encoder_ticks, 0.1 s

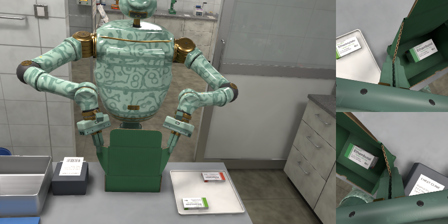R joints 80 42 -84 102 93 -80 45, 525 -141 180, 30 24 -92, 63 -78 0, 2. L joints 61 41 -64 108 78 -80 44, 526 123 177, 43 -35 -83, -64 -77 0, 2. Torso joints 401. Base. Camera 1438 -88 822, -87 18 -46, 15 98 10
2958,2520,1097,3207,3110,1134,2565,2,2745,2517,1316,3272,2940,1142,2543,2,401,0,0,2048

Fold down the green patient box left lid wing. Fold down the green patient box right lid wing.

2971,2502,1075,3232,3074,1102,2745,0,2746,2493,1298,3307,2877,1074,2736,0,401,0,0,2048
